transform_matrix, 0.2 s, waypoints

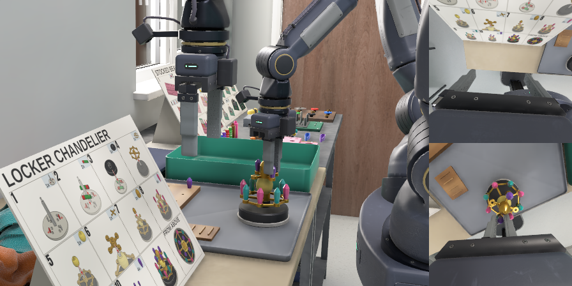R 370 -148 131, 0 0 -100, -38 -92 0, 16. L 400 280 281, 0 0 -100, 0 -100 0, 110. Base. Camera 167 1071 461, 26 -94 -22, -96 -27 2
right matrix: 0.925 -0.381 -0.005 0.370 -0.381 -0.925 0.002 -0.148 -0.005 0.000 -1.000 0.131; gripper: 0.016
left matrix: 1.000 0.000 -0.002 0.400 0.000 -1.000 -0.001 0.280 -0.002 0.001 -1.000 0.281; gripper: 0.110
base: 0.000 0.000 0.000

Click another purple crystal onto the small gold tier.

right matrix: 0.925 -0.381 -0.004 0.370 -0.381 -0.925 0.001 -0.148 -0.004 0.001 -1.000 0.130; gripper: 0.027
left matrix: 1.000 0.000 -0.002 0.400 0.000 -1.000 0.000 0.280 -0.002 0.000 -1.000 0.281
